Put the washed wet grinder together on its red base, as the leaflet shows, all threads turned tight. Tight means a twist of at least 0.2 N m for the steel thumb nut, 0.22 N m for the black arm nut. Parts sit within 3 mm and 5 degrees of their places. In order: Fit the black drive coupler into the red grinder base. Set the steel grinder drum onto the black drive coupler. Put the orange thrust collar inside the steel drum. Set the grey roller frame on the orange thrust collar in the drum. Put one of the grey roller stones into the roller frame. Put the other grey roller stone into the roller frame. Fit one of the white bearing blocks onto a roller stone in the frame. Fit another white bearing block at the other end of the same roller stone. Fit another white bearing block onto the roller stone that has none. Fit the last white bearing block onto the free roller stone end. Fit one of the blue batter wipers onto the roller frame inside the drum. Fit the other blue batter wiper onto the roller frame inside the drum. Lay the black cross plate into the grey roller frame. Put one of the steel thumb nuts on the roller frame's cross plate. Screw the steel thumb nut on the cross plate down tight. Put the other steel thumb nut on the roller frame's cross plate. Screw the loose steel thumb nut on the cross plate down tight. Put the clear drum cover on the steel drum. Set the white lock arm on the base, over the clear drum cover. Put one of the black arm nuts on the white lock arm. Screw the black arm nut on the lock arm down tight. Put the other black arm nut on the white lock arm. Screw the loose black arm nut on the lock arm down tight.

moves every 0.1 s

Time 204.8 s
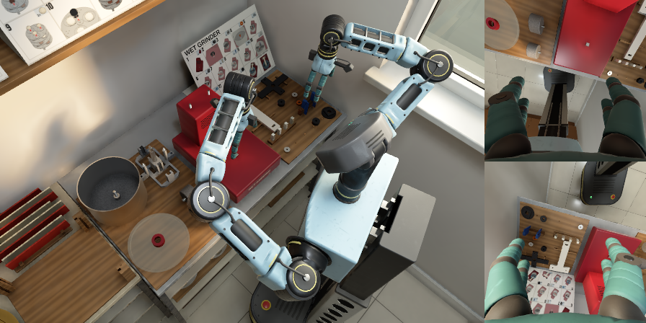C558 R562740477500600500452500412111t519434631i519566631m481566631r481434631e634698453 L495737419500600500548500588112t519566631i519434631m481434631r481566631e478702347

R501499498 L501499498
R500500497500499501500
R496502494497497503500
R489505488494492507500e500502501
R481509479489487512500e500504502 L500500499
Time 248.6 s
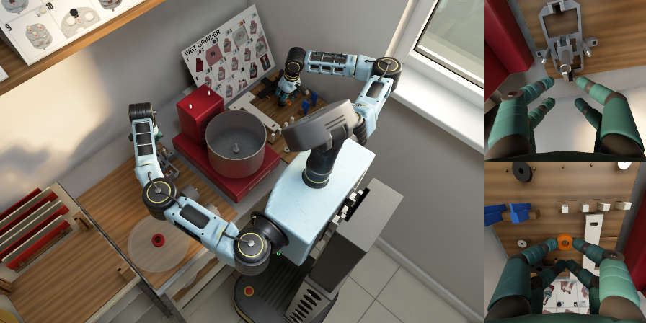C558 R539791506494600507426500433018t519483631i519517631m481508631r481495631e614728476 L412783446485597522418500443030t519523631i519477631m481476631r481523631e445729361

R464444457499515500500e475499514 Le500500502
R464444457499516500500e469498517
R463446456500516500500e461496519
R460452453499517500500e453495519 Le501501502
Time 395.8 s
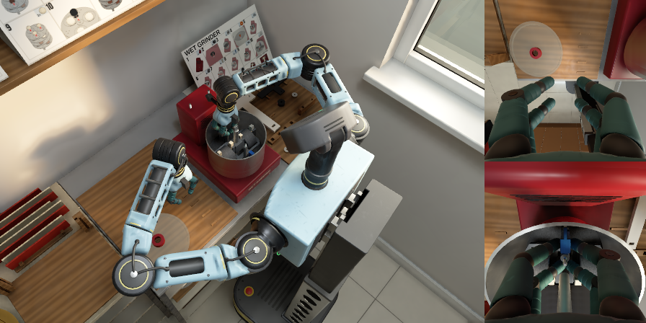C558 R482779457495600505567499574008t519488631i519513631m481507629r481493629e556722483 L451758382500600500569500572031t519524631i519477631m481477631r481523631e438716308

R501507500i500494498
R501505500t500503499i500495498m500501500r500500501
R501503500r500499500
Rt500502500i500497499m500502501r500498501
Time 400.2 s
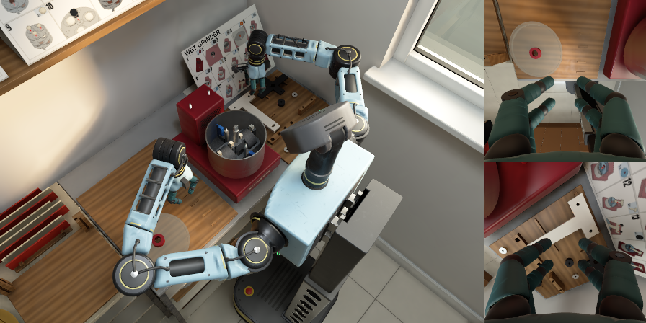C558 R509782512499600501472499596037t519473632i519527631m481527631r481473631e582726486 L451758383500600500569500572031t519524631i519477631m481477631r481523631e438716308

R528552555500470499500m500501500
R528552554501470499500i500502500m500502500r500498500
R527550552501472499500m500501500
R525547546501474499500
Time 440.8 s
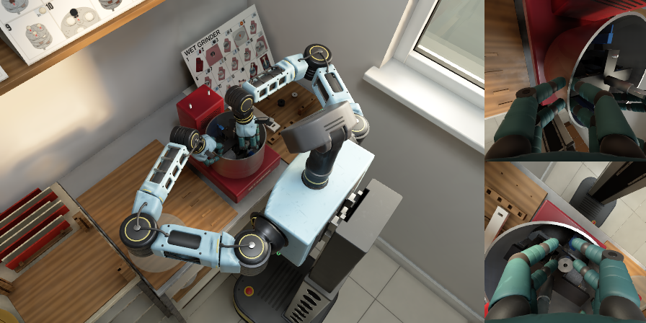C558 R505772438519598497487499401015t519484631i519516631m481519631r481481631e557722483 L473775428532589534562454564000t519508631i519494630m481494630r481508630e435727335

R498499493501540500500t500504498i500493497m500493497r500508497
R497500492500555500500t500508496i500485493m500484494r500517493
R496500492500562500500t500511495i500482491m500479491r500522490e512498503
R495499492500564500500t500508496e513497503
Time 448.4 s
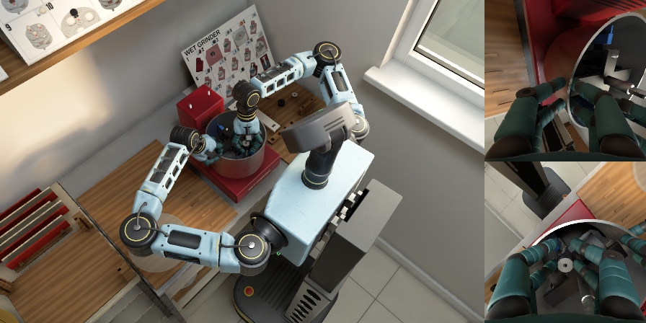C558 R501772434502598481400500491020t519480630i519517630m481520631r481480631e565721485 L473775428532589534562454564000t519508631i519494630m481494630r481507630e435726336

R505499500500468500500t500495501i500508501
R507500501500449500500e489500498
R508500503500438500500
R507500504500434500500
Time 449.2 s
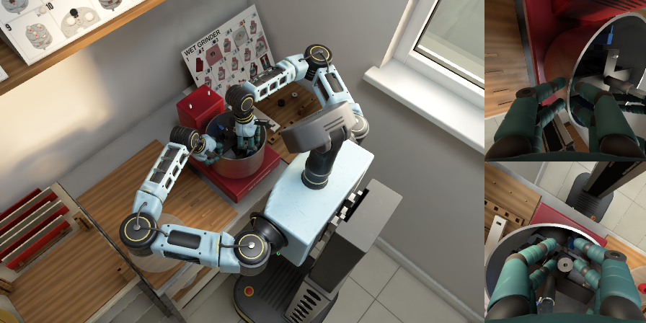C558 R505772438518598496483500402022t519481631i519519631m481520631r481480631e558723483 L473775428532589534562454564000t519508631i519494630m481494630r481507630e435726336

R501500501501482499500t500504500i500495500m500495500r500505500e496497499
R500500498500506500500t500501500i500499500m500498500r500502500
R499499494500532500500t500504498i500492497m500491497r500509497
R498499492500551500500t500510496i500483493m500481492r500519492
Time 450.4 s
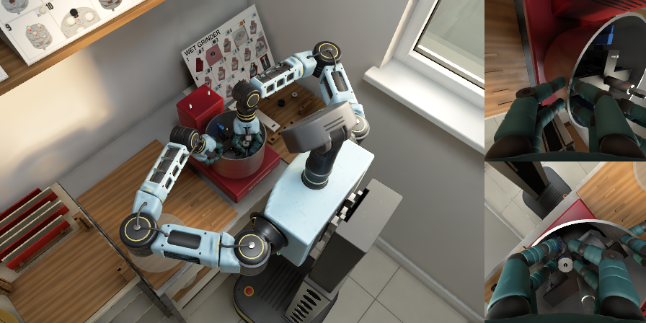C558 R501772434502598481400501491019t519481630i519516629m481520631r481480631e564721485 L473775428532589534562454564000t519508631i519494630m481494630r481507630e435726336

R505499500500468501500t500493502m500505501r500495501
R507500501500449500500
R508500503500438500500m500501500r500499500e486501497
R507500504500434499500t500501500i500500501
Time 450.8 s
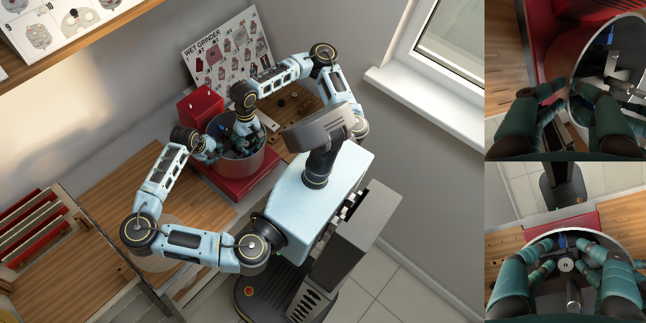C558 R503772435511598485421500438030t519476631i519523631m481523631r481477631e562722484 L473775428532589534562454564000t519508631i519494630m481494630r481507630e435726336

R506499505500433500500
R505499506500434500500t500506500i500495500m500495500r500505500
R504499506500444500500i500494500
R503500504501458500500t500505500i500494500m500495500e493499498
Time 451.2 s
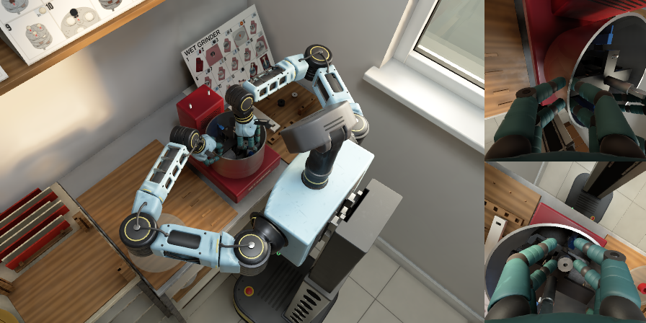C558 R505772438519598496482499402021t519482631i519519631m481520631r481480631e558723483 L473775428532589534562454564000t519508631i519494630m481494630r481507630e435726336

R501500501501482500500i500497500m500499500r500501500
R500500498501506500500t500505498i500492497m500492497r500508497
R499499494500532500500t500511495i500483492m500482493r500519493
R498499492500551500500t500516492i500476487m500473487r500527487
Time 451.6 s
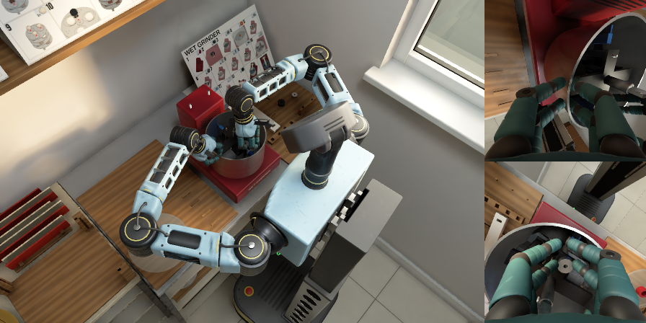C558 R505772437518598495473500404000t519490628i519507627m481518630r481482631e557723483 L473775428532589534562454564000t519508631i519494630m481494630r481507630e435726336

R497499492500562500500t500512494i500482490m500475488r500525488e511499503
R496500492500566500500t500504499i500493497m500479491r500521491e513497503
R494500493500567500500t500497501i500503501m500489496r500511496e514496503
R493499495500566500500t500493502i500508503m500494498r500505498e514498503
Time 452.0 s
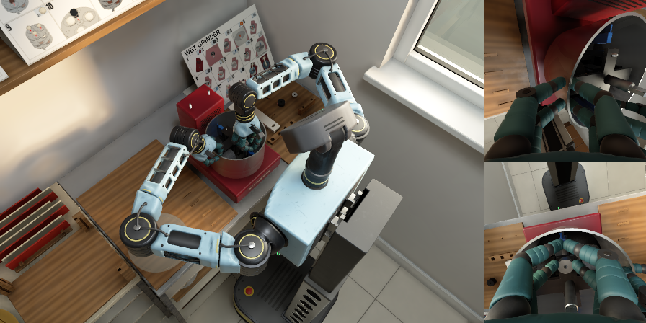C558 R503772434510598484413500450000t519491628i519505626m481518630r481483630e561722484 L473775428532589534562454564000t519508631i519494630m481494630r481507630e435726336

R494499496499557500500t500492503i500510504m500497499r500503499e512498502
R495499498499544500500t500490503i500513504m500501500r500499500e510499502
R497500498499526501500t500490502i500513503m500504500r500496500e507498501
R499500499500512501500i500510502m500504501r500495501
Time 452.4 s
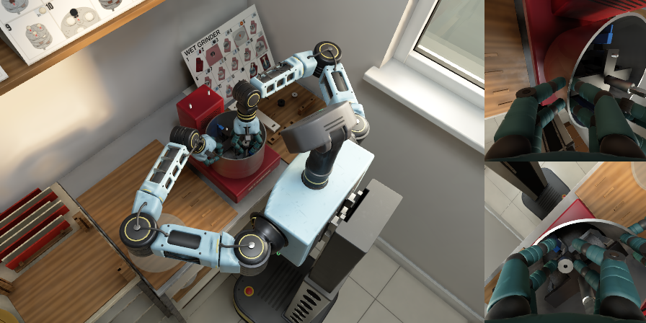C558 R501772434501598481400500496024t519479631i519519630m481521631r481480631e565721485 L473775428532589534562454564000t519508631i519494630m481494630r481507630e435726336

hold
Rt500499500
R501499499500500500500i500501500
hold
R501499499500496500500
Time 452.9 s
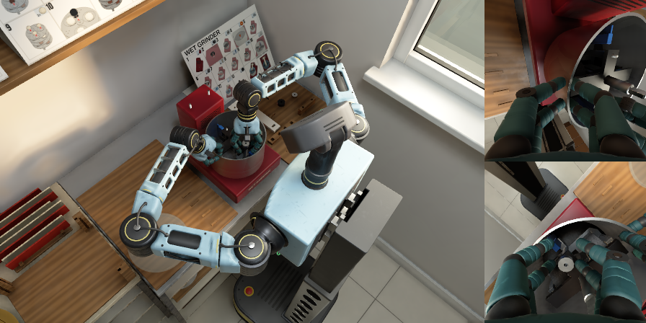C558 R501772434500598481400500498030t519477631i519523631m481523631r481477631e565721485 L473775428532589534562454564000t519508631i519494630m481494630r481507630e435727336

R502499499500489500500 L500498499
R504500499500474500500
R506500500501456500500
R507500502501442500500
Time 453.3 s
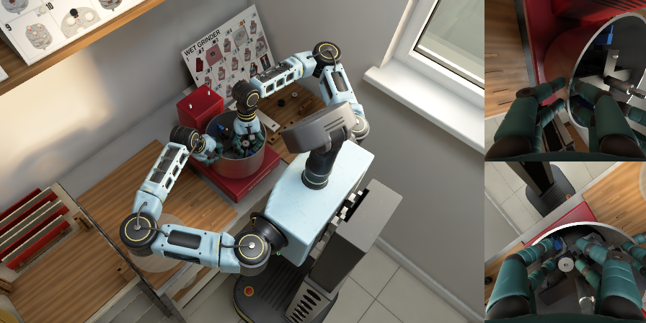C558 R502772434505598482404500472030t519477631i519523631m481523631r481477631e564722485 L473775428532589534562454564000t519508631i519494630m481493630r481507630e435727336

R508500503500435500500e485502497
R507499505500433500500e483500495
R506499506500433500500e484499495 L500498499
R504499506501439500500t500505500i500495500m500494500r500506500
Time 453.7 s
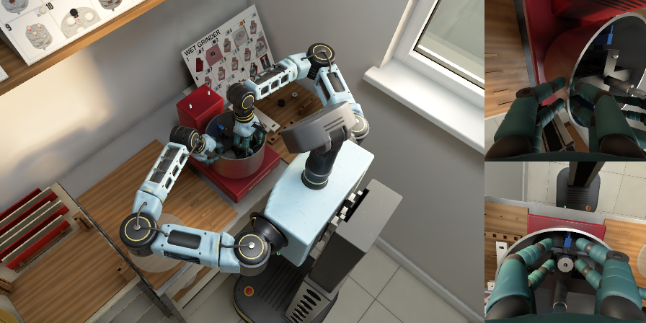C558 R504772436515598489443499418030t519477631i519523631m481523631r481477631e559722484 L473775428532589534562454564000t519508631i519494630m481493630r481507630e435727336

R503499505501450500500
R502500502501470499500i500495500m500494499
R501500499500493499500t500505500i500495500m500495499
R500500496500519500500t500502499i500497499m500495498r500505498
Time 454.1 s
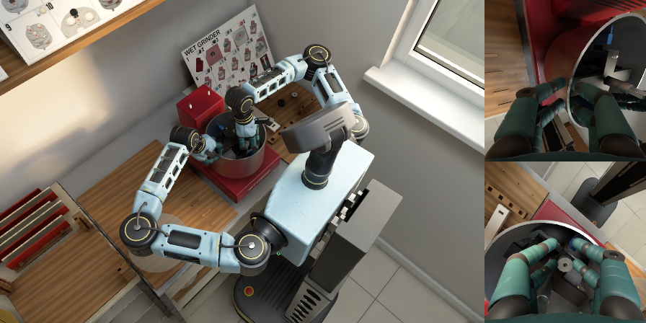C558 R505772438519598499492500400020t519482631i519518631m481519632r481481632e557723483 L473775428532589534562454564000t519508631i519494630m481493630r481507630e435727336

R499500494500542500500t500507497i500488495m500485494r500516494
R498500493500558500500t500513494i500479490m500476489r500525488e511498503
R496499492500565500500t500515493i500477488m500471485r500529485e512497503
R495499492500567500500t500510496i500485492e514495503
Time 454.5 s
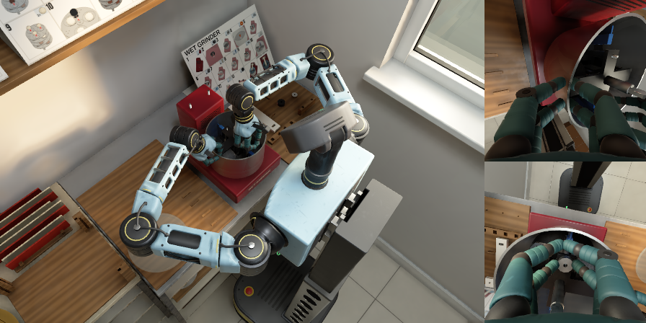C558 R504772436515598489439500421000t519492627i519504625m481517631r481483631e559722484 L473775428532589534562454564000t519508631i519494630m481493630r481507630e435726336

R493499494500568500500t500504498i500493497m500476489r500524489
R494499495500562500500t500501499i500496498m500478491r500521491
R495499497500551501500t500495502i500506502m500489496r500511496
R497499498500530501500t500487504i500516505m500501500r500499500
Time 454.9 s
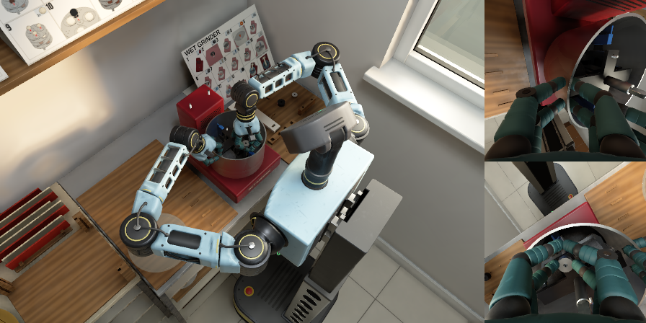C558 R502772434504598482402501482000t519490627i519504626m481518631r481483631e564721485 L473775428532589534562454564000t519508631i519494630m481493630r481507630e435727336

R500499499500507501500t500486504i500519505m500505500r500494500
R503499500499481500500m500505500r500494500
R506500501500458500500m500505500r500495500e490501498
R507500502500442500500m500502500r500498500e486500497
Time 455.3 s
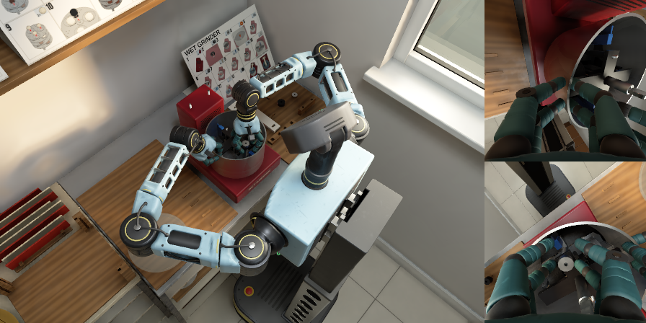C558 R502772434505598482404500473029t519477631i519522631m481523631r481477631e564722485 L473775428532589534562454564000t519508631i519494630m481493630r481507630e435727336

R508500503500435500500t500501500
R507500504500433500500t500501500m500499500
R506499506500433500500r500501500
R504499506501438500500t500505500i500496500m500495500r500504500
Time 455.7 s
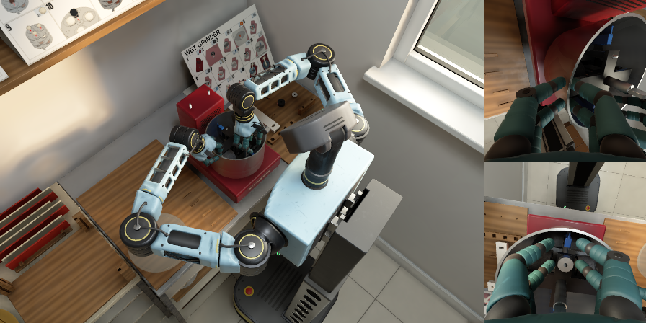C558 R504772436516598490451499413029t519478631i519523631m481523631r481477631e559723484 L473775428532589534562454564000t519508631i519494630m481493630r481507630e435726336

R503499505501450499500t500505500m500495500e489500497
R502500502501470499500t500505500i500496500m500495500r500504500e493498498
R501500500501494500500t500504500i500496500m500495500r500504500
R500500496500519500500t500503500i500496500m500499500r500502500
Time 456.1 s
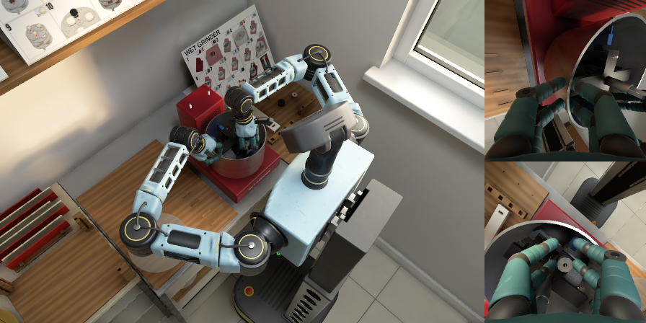C558 R505772438519598498492500400019t519483631i519519631m481519631r481480631e557722483 L473775428532589534562454564000t519508631i519494630m481493630r481507630e435726336

R499499494500542500500i500496501r500499500
R498499492500558500500t500504499i500496499m500493498r500506499e511498503
R496499492500565500500t500508497i500490496m500485495r500514496
R495500492500567500500t500511495i500485493m500480492r500519493
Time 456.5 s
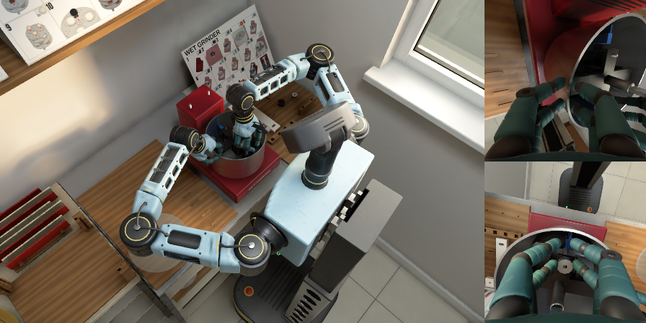C558 R504772436515598489439500421008t519489630i519513630m481518631r481482631e559722484 L473775428532589534562454564000t519508631i519494630m481493630r481507630e435727336

R493500494500568500500t500497501i500502501m500496500r500504500
R493500496500562500500t500485503i500515503m500506500r500494500 Li500527483r500468476
R494499498499551501500r500494500e513495502
R497499499499530501500m500506499r500494500e508497501
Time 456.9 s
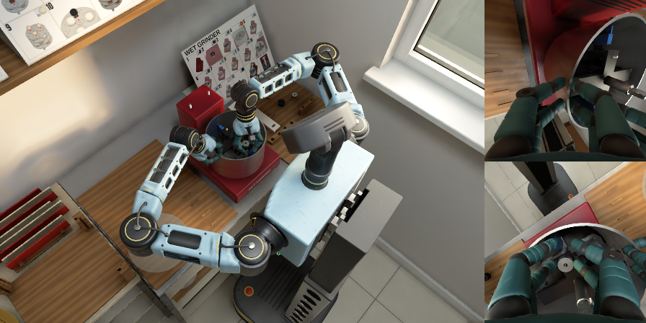C558 R502772434505598482403501475016t519483631i519516630m481520632r481480631e564722485 L473775428532589534562454564000t519508631i519494630m481493630r481507630e435727336

R500499499500507501500m500502500r500498500
R504500499500481500500
R506500500500458500500m500499500r500501500
R507500501500442500500e486501497
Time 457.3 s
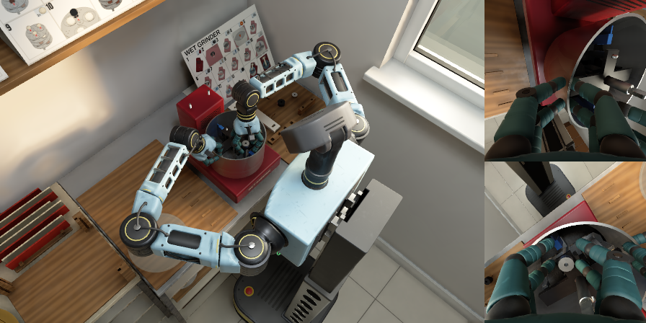C558 R502772434504598481402500480029t519478631i519523631m481524631r481476631e564722485 L473775428532589534562454564000t519508631i519494630m481493630r481507630e435726336

R508499503500435500500
R507499505500433500500
R506499506500432500500
R504500506501438500500t500506500i500496501m500495500r500505500
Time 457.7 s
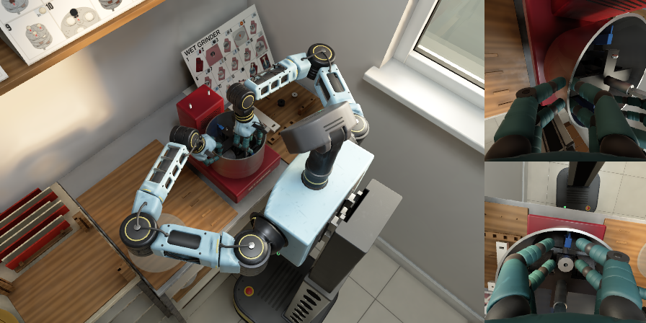C558 R504772436516598490451499413029t519477631i519523631m481523631r481477631e559723484 L473775428532589534562454564000t519508631i519494630m481493630r481507630e435727336

R503500505501450500500e490499497
R502500502501470499500t500506500i500495500m500495500r500505500
R501499500501494500500t500504500i500494500m500494500r500501500
R500499496500519500500t500505498i500493497m500492497r500508497
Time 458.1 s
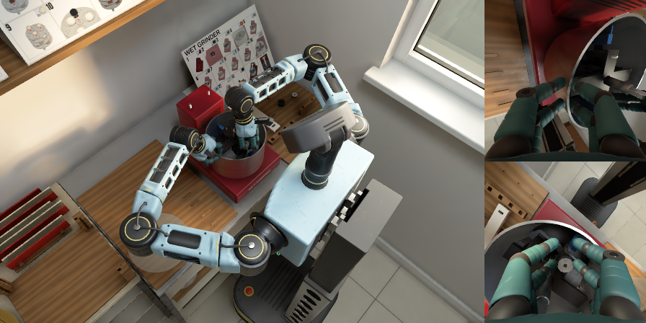C558 R505772438519598499492500400017t519484631i519518631m481519632r481480632e557722483 L473775428532589534562454564000t519508631i519494630m481493630r481507630e435726336

R499499493500542500500t500509496i500486494m500484494r500517494
R498500492500558500500t500511495i500483492m500481491r500521491
R496499492500565500500t500507497i500489495m500483493r500519493e512498503
R495499493500567500500t500502499i500496498m500484493r500517493e514495503
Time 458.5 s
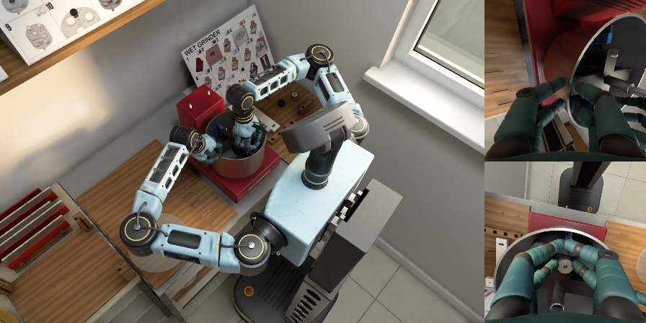C558 R504772436516598490447500415000t519493628i519506626m481517631r481482631e559723484 L473775428532589534562454564000t519508631i519494630m481493630r481507630e435726336

R493499494500568500500t500495502i500506503m500493498r500508498
R493500495499562501500i500507503m500494498r500507498
R495500497499551501500t500492502i500510503m500498499r500502499
R497500499499530501500t500489502i500512503m500503500r500497500
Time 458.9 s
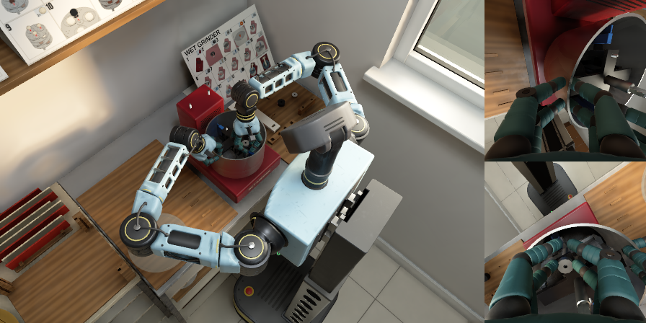C558 R501772434504598481402500482008t519488630i519512629m481518631r481482631e564721485 L473775428532589534562454564000t519508631i519494630m481493630r481507630e435727336

R500499499500507500500t500490501i500511502m500504500r500496500
R503499500500481500500t500493501m500504500r500495500
R506499501500458500500r500497500e490501498
R508500502500442500500m500501500r500499500e486502497
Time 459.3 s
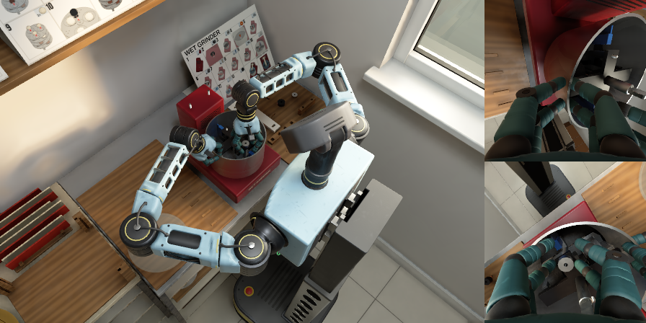C558 R502772434504598481402500480027t519478631i519521631m481522631r481478631e564722485 L473775428532589534562454564000t519508631i519494630m481493630r481507630e435726336

R508500503500435500500e483502496
R507500504501433500500e485501497
R506499506501432500500e483501495
R504499506501438500500t500505500i500496500m500495500r500505500e488500497
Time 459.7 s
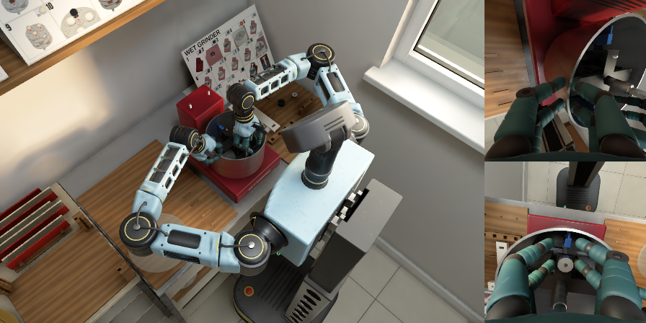C558 R504772436515598489442500418029t519477631i519522631m481523631r481477631e559722484 L473775428532589534562454564000t519508631i519494630m481493630r481507630e435726336

R503499505500450499500
R502499502500470499500t500505500i500496500m500495500r500505500
R501500499500494500500t500505500i500496500m500495500r500505500
R500500496501519500500i500496500m500499500r500500499
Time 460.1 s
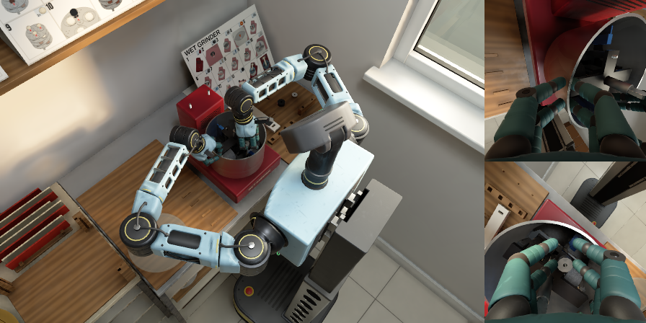C558 R505772438519598498492500400018t519483631i519518631m481519631r481481631e557722483 L473775428532589534562454564000t519508631i519494630m481493630r481507630e435727336

R499500494500542500500t500504498i500494498m500492497r500508497
R498500492500558500500t500508496i500487494m500483493r500517493e511498503
R496499492500565500500t500511495i500482492m500478491r500522491
R495499492500567500500t500509496m500479490 L501498499
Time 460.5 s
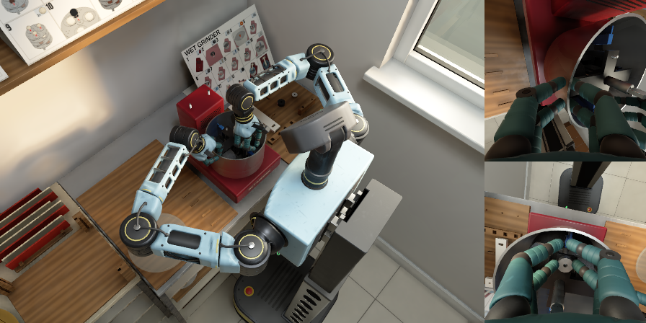C558 R504772436515598489439500421000t519492628i519506626m481517631r481483630e559722484 L473775428532589534562454564000t519508631i519494630m481493630r481507630e435727336

R493499494500568500500t500505498i500492497m500479491r500521491
R494499495500562501500t500502499i500496498m500481492r500519492
R495499497500551501500t500495501i500505501m500490496r500509496e512496502
R497499498500534501500t500487503i500515504m500501500r500499500
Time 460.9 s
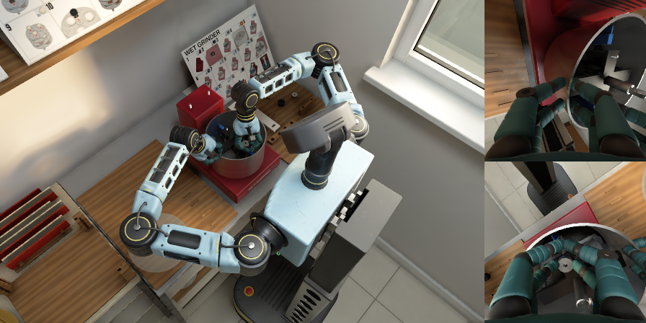C558 R501772434503598482402500482000t519491628i519505626m481518631r481483630e564722485 L473775428532589534562454564000t519508631i519494630m481493630r481507630e435727336

R499499499499518500500t500486504i500517505m500505501r500495501
R500499499t500490502m500505500r500494501
R501499499500502500500m500505500
Rm500502500r500498500
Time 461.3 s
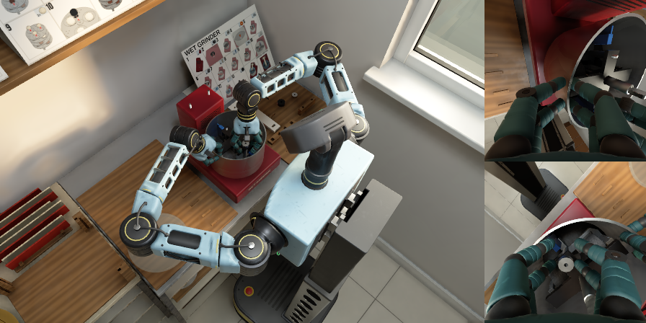C558 R501772434501598481400500498027t519478631i519521631m481523631r481477631e565721485 L473775428532589534562454564000t519508631i519494630m481493630r481507630e435727336

hold
R501500499i500501500
hold
hold
hold
R501500500 L501498500
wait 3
R502500499500493500500
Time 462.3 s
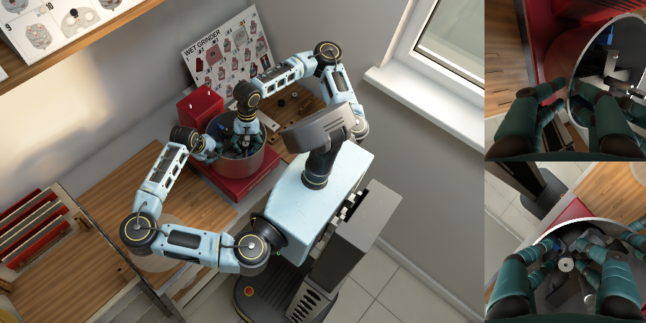C558 R501772434500598481400500498029t519477631i519523631m481523631r481477631e565721485 L473775428532589534562454564000t519508631i519494630m481493630r481507630e435726336

R504500500500483500500
R506500501500464500500
R508500502500448500500
R508500503500438500500e485502497
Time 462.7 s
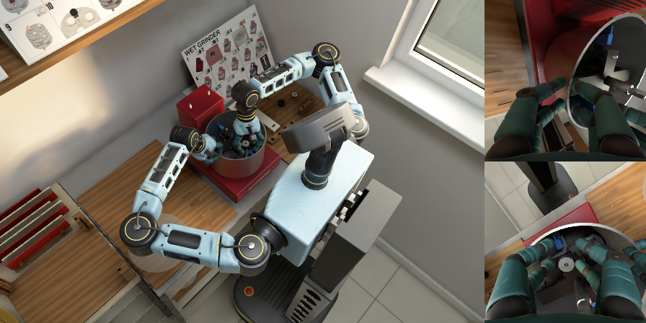C558 R502772435507598482407500464029t519477631i519523631m481523631r481477631e564722485 L473775428532589534562454564000t519508631i519494630m481493630r481507630e435726336

R508500504500434500500e484499496
R507499506500433500500 L502498500
R506499506500434500500t500504500i500495500m500495500r500505500
R504499506501444500500
